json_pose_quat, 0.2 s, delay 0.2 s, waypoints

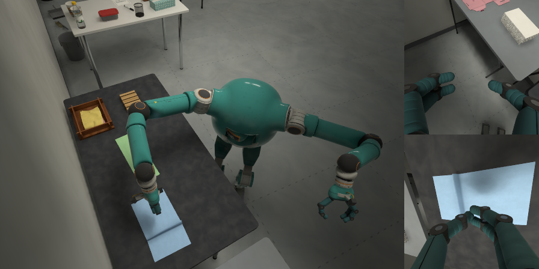R 633 -273 102, 19 18 -97, -71 -65 -26, 0, tips 0 -5 145, 12 5 146, -12 5 146. L 498 422 189, 57 12 -82, 20 -98 0, 56, tips 0 37 134, 12 -36 136, -12 -36 136. Base. Camera 987 -22 1136, -61 -13 -78, -27 96 4
{"right": {"position": [0.633, -0.273, 0.102], "rotation": [0.121, -0.907, 0.399, -0.053], "gripper": 0.000, "thumb": [0.000, -0.005, 0.145], "index": [0.012, 0.005, 0.146], "middle": [-0.012, 0.005, 0.146]}, "left": {"position": [0.498, 0.422, 0.189], "rotation": [0.031, -0.948, -0.096, -0.302], "gripper": 0.056, "thumb": [0.000, 0.037, 0.134], "index": [0.012, -0.036, 0.136], "middle": [-0.012, -0.036, 0.136]}, "base": [0.000, 0.000, 0.000]}

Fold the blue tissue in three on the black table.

{"right": {"position": [0.654, -0.253, 0.083], "rotation": [0.067, -0.916, 0.394, -0.031], "gripper": 0.033, "thumb": [0.000, -0.027, 0.145], "index": [0.012, 0.025, 0.146], "middle": [-0.012, 0.026, 0.146]}, "left": {"rotation": [0.032, -0.948, -0.094, -0.303], "thumb": [0.000, 0.038, 0.134], "index": [0.012, -0.036, 0.135]}}
